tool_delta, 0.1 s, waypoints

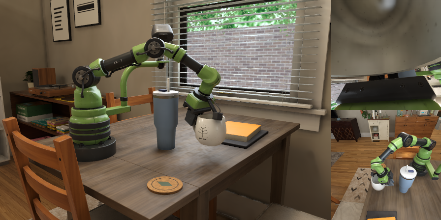R 93 220 953, -32 88 36, -76 0 -65, 10. Camera 340, 0 19 98, 100 1 0

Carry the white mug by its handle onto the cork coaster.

R499500499499502499490
